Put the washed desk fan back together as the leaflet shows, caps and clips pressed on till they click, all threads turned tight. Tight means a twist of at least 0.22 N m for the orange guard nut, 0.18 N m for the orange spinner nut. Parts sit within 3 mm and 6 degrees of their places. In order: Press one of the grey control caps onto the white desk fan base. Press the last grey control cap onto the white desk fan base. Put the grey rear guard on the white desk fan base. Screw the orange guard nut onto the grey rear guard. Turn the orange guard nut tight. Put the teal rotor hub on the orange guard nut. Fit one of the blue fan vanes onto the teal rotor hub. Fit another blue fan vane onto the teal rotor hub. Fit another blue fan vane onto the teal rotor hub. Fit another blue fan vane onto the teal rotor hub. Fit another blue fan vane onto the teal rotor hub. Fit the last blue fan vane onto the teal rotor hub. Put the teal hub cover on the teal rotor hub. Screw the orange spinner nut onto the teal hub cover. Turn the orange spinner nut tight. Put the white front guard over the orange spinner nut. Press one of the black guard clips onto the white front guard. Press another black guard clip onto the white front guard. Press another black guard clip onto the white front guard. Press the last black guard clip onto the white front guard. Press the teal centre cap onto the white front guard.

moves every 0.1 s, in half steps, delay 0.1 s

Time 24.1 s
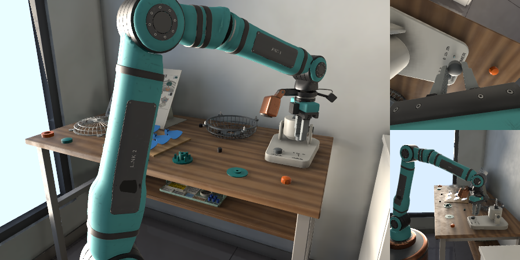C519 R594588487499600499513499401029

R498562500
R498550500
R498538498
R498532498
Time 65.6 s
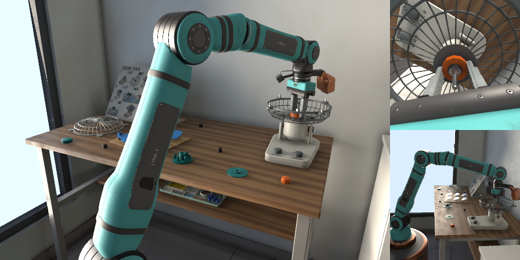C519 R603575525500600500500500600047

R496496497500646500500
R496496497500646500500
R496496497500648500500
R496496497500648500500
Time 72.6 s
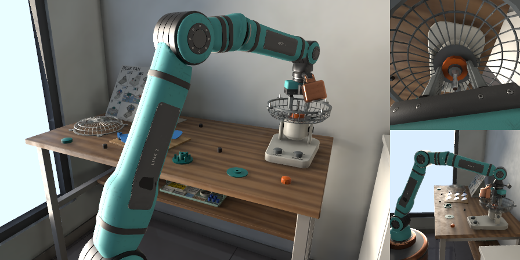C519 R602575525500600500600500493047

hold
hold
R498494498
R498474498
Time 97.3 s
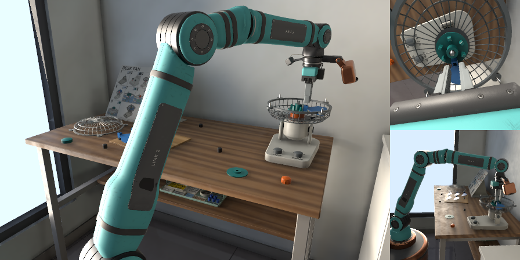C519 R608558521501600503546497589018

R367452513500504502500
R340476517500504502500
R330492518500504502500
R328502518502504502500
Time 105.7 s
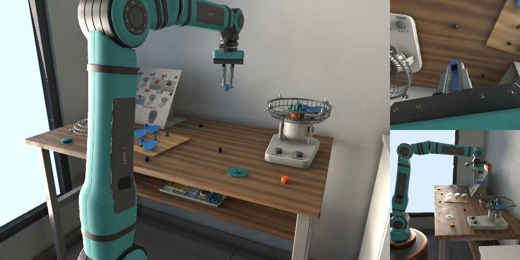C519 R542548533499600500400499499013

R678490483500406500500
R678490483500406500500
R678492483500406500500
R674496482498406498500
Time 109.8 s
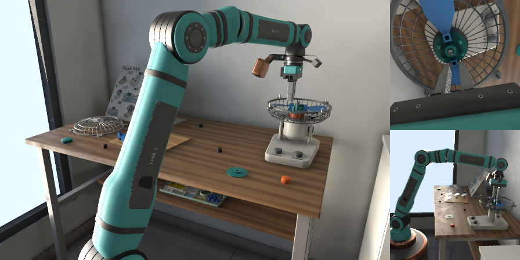C519 R594558528499600496450495413018

R388440493502502500500
R356466493502504502500
R338484491
R332496492502504502500
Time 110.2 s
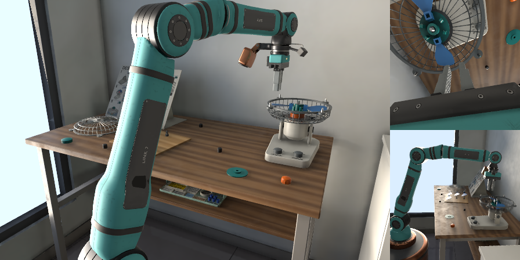C519 R575551528498600496449496414018

R330504492
R328506492504504501500
R328508492
R328506492504504503500
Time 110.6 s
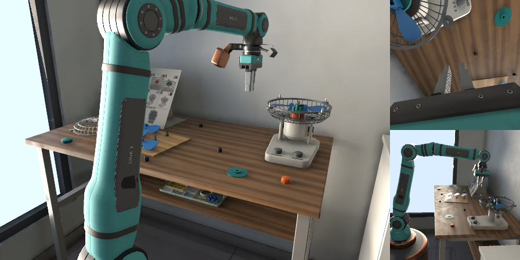C519 R545553527498600498447497415018

R328506492
R328508492502504502500
R328508492502504502500
R328508492
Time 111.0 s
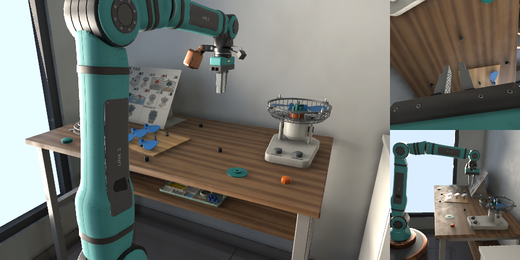C519 R522554526498600498446497416018

R328508492504502503500
R328508492504502503500
R328506492504504503500
R329508494
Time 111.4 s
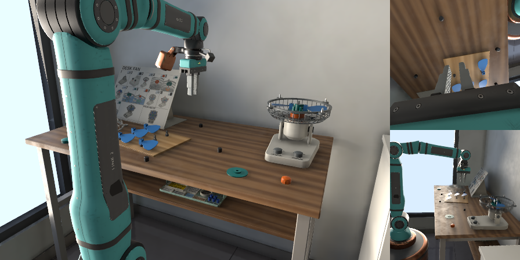C519 R495556525497600500445498417018

R329510494503504504500
R331520494
R334532492503504504500
R349558494
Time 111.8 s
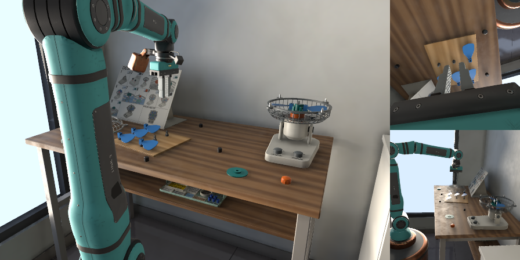C519 R465560524496600501443499418018

R374590496504504503500
R410620496504504503500
R446642497
R476638499502504502500
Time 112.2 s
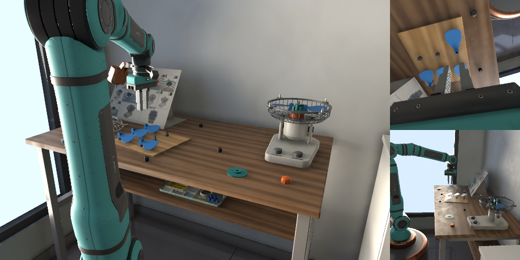C519 R451575523496600503441500419018

R492618499502502502500
R498582498
R500544498
hold
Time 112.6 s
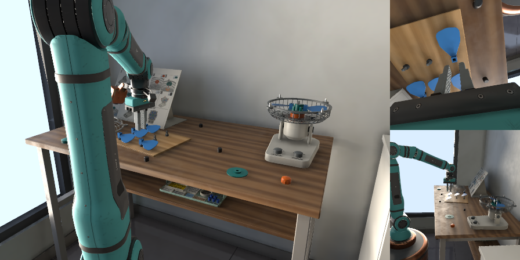C519 R450591523495600503440500420018

hold
hold
R500500498
hold
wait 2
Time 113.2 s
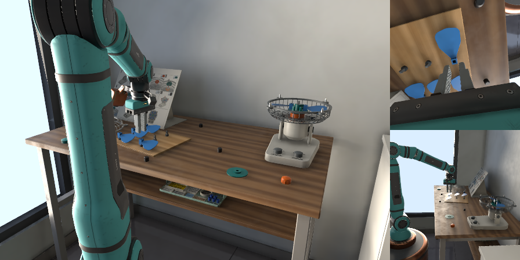C519 R450592523495600503441500420018

R502500498
hold
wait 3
R502516498500500500506
R502536498
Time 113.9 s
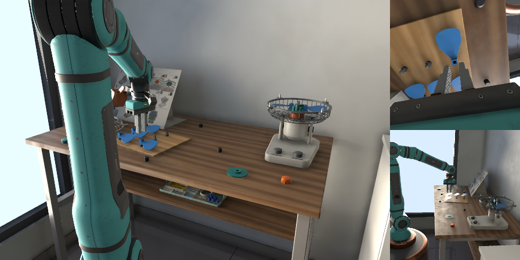C519 R451592523495600503441500420018

R502548498
R500546498
R500530498
hold
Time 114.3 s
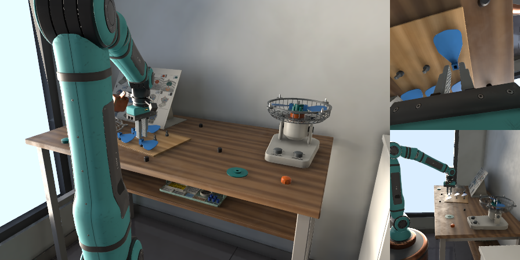C519 R451599524495600503441500420024

R500504498
hold
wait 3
R500498498502500500476
hold
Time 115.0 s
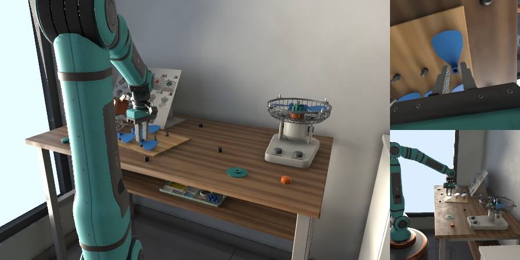C519 R451601523495600503441500420024

hold
hold
hold
hold
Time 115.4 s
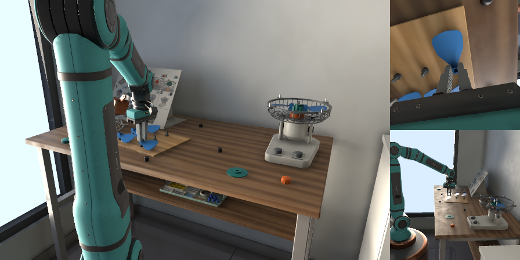C519 R451601523495600504441500420013

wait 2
R500496500496500497500
R500496500493500493500
R498492500491500491500
R498484500
R500476498
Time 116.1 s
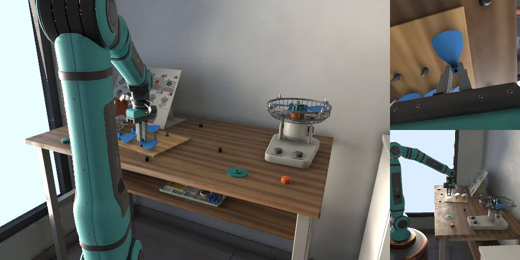C519 R451600524498600501441499420013

R500466498500500498500
R500452498500502498500
R500438498500504498500
R500412500500510500500
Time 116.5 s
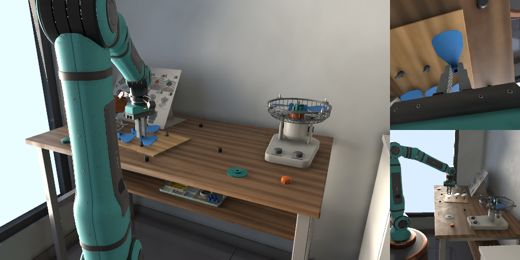C519 R451595524500600500440500420013

R502380498500514500500
R510352499500520500500
R525338497500524500500
R549344496500528500500
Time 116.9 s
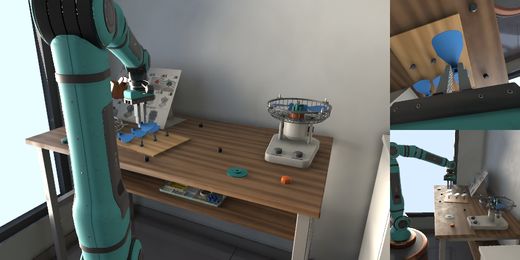C519 R452577524500600500434500425013

R581358495500528500500
R614386493498530500500
R642418490498528500500
R661448491498528498500
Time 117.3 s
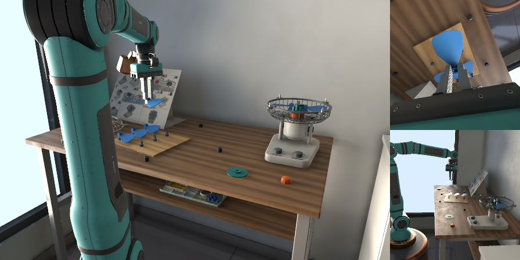C519 R467554523499600500422499438013

R671470490498524498500
R675484489500524498500
R677490489500524498500
R677492489500524498500
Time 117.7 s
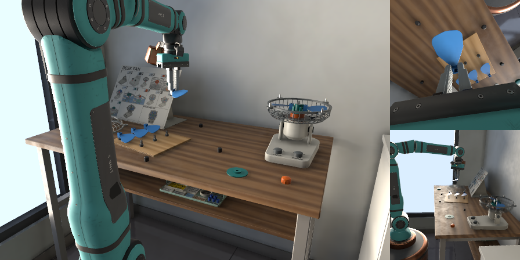C519 R494550522499600500414499449013

R677494489498522498500
R677494489498522498500
R677494489498522498500
R677494489498522498500
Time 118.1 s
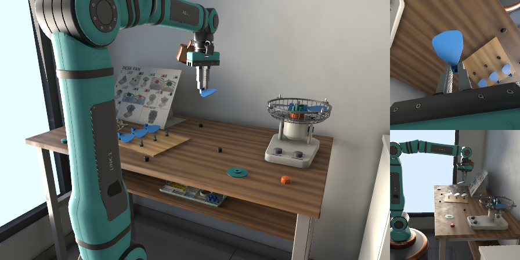C519 R518549521499600500409499458013

R677494491498522498500
R677494491500524498500
R677494491500524498500
R677494489500524498500
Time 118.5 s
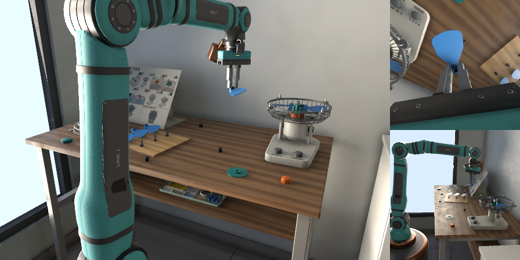C519 R545548520499600499405499470013

R677494489498522498500
R677494489498522498500
R675494491498522498500
R673498490498524498500
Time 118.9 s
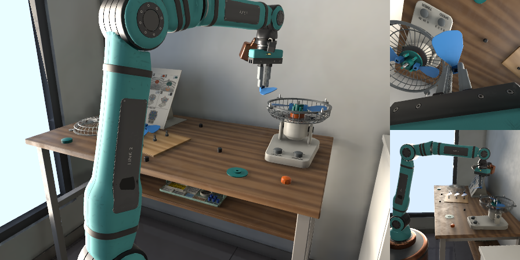C519 R573546518499600499402499482013

R671504490500524498500
R644520491500522498500
R600538493500518498500
R553542495
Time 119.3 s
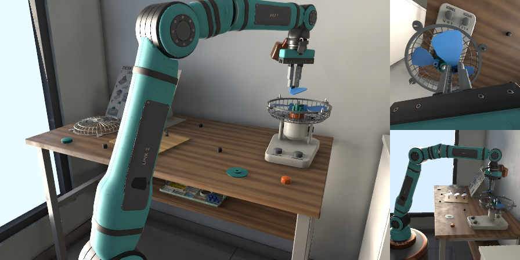C519 R598548517499600499400499495013

hold
R504514497
hold
hold
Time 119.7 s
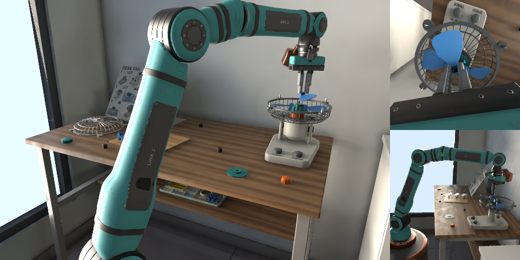C519 R603553517500600499400500498013

hold
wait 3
R496494499
hold
hold
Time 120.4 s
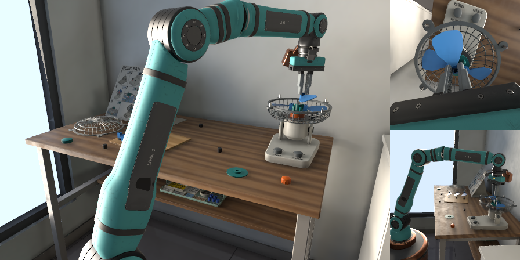C519 R602553517500600499400500498013

hold
hold
R498514498500498502500
R498532498501498504500
R498544498
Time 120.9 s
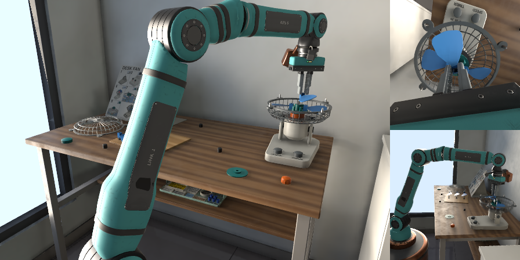C519 R602555517499600499400499498013

R498544498
R498538498
R498532498
R498528498
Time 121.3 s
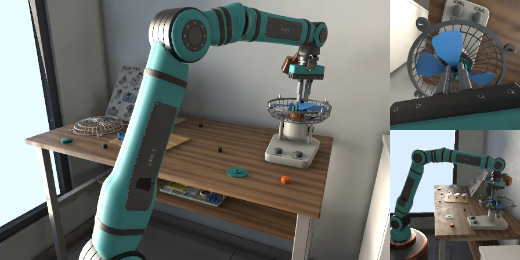C519 R602562517498600500400498497013

R498524498
R498516498
hold
hold
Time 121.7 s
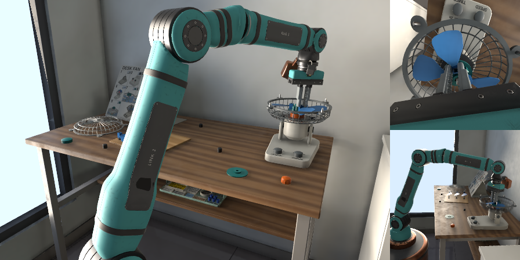C519 R603565517498600500400498497013

hold
hold
R496496497500498500510
R496496497500498500505
hold
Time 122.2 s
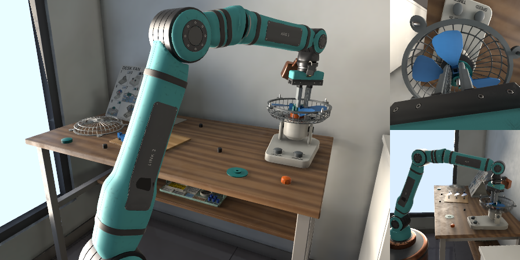C519 R602565517498600500400498497020

R498496500500500500500
R498484500
R498462500
R486438502500508500500
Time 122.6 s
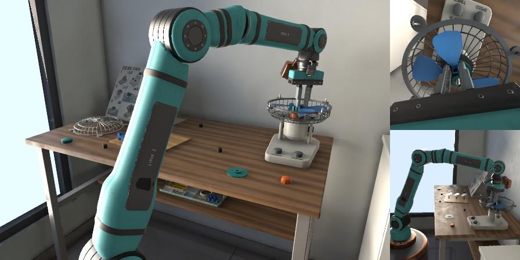C519 R602563517497600500400497497018

R464420509500524500500
R428422523498540500500
R388440538498552500500
R356466550498556500500
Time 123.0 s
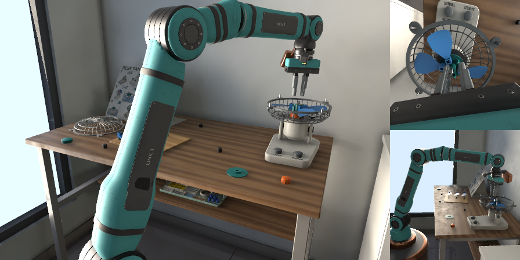C519 R594552520497600499401497514018

R341486556498558500500
R335498557498556500500
R333504557500556500500
R333506557500554500500
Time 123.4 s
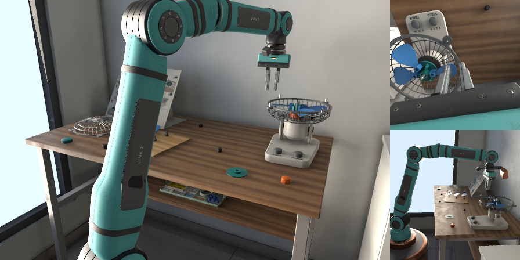C519 R569551529498600499410498544018

R333504557500554500500
R333506557500554500500
R333506559500554500500
R331508557500556502500
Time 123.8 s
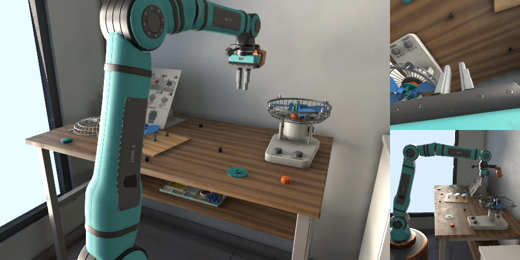C519 R540553540498600499429499571018

R331506557500556502500
R333506557500556502500
R333506559500554502500
R333506559500554502500
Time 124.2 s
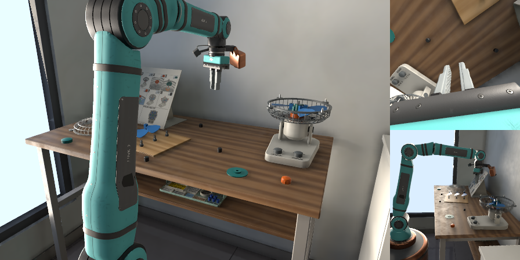C519 R517554548497600500451499587018

R331506559500554502500
R331506559500554502500
R333506559499554504500
R333508559499556504500
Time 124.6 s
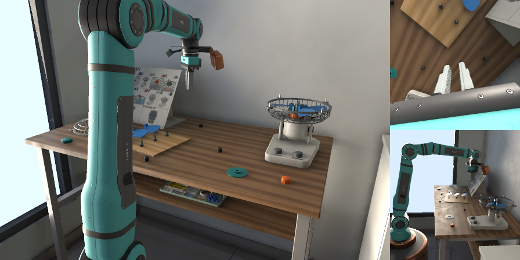C519 R491556557497600500478499598018

R333508559499556504500
R335516557500558502500
R337528557500560502500
R352554553499564504500
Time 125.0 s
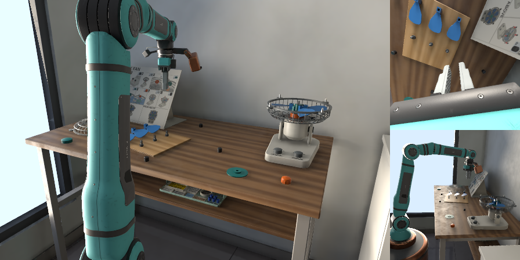C519 R465558567496600501510500600018

R373588546499566504500
R407620532501566504500
R445644519501562504500
R475644507502552502500
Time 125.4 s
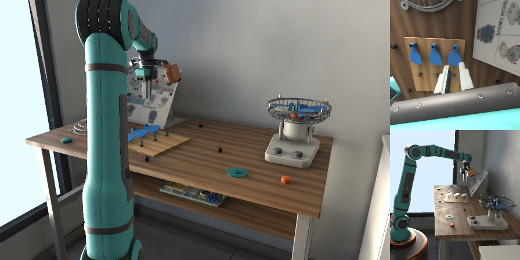C519 R448575573495600502544500590018

R494622501500540502500
R498584498500526502500
R500546498
hold
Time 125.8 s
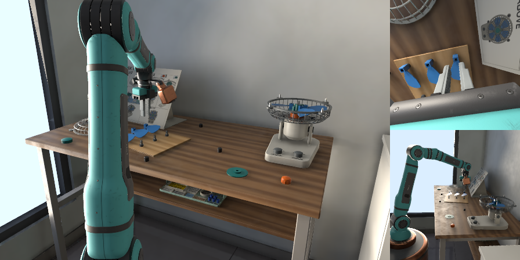C519 R447591573495600503559501580018

R502504498
hold
hold
R500498498
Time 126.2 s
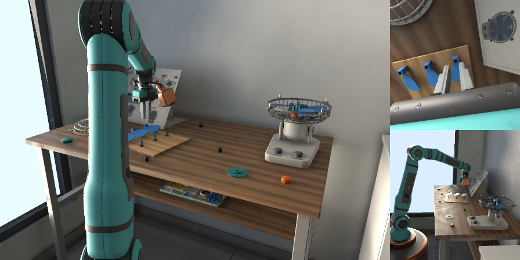C519 R447592573495600503560501580018

hold
hold
R502498498
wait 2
R502516498500500500506
R502534498
R502546498
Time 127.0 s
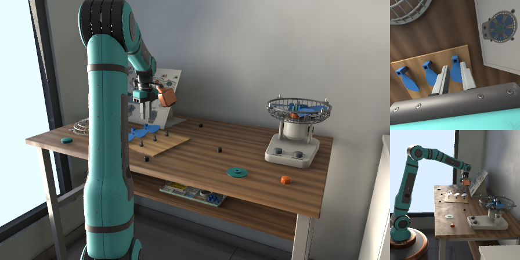C519 R447594573495600503560501580024

R502544498
R502530498
hold
R500504498
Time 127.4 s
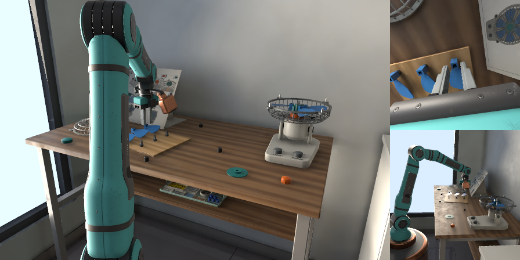C519 R447600573495600503560501580024

hold
hold
hold
R500498498500500498476
hold
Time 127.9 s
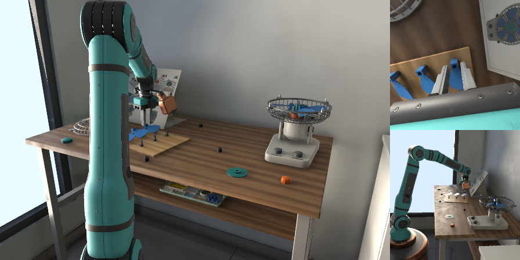C519 R447600573495600503560501580021

hold
hold
hold
R500496500497500496500
R500494500493500491500
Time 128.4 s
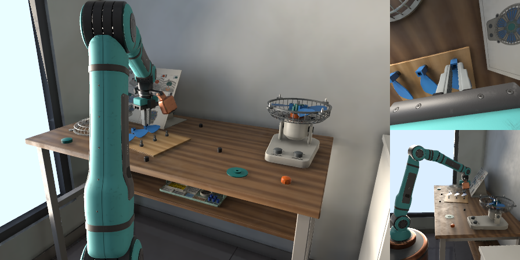C519 R447600573496600503560500580013

R500488500493500491500
R500480500495500493500
R500470498
R500460498498498500500
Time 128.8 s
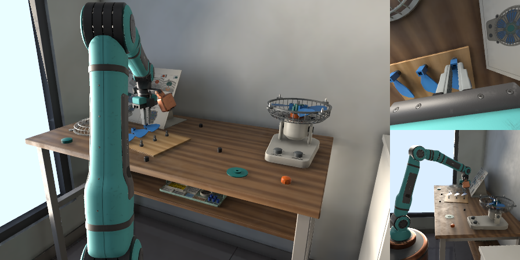C519 R447599574500600500560500580013

R500446498500492500500
R500428498500484500500
R502398498500472500500
R504368497500460500500
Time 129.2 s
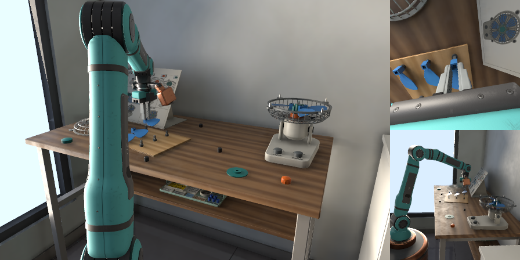C519 R447590573500600499556501583013

R515348494500450500500
R530340490500444500500
R559350483500438502500
R588368475500434502500
